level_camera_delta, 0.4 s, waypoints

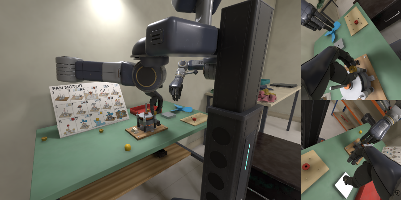R 178 236 923, 0 100 0, -55 0 -84, 40, tips 15 19 124, 24 74 125, 6 74 125, -10 41 66, -21 39 59. L 22 271 759, -12 99 -4, -71 -11 -70, 16, tips 16 -29 124, 24 -59 125, 6 -61 125, -10 -40 62, -21 -40 56. Base. Camera 388, 0 26 97, 100 2 0

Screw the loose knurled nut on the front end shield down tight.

R500500500500500500499t500500500i500500500m500500500r500500499l501500500 L500500499500586499485t501480493i498509497m500510496r500499495l500500497 B500500500
